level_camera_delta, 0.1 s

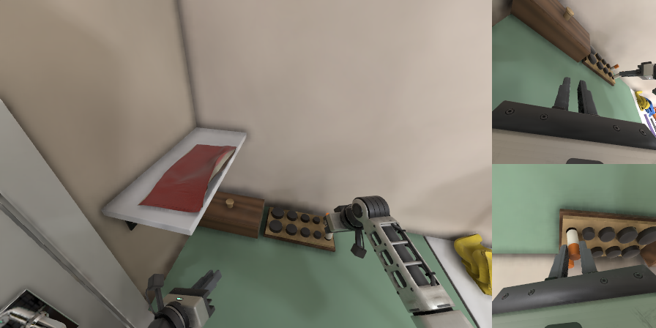R 288 536 396, -5 92 40, -99 0 -11, 20. L -86 523 242, 45 37 81, 84 -49 -24, 15. Base. Head 0 34. Camera 615, 0 56 83, 100 0 0

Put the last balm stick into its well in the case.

R501504501500500500496 L500500500500500500500 E501500
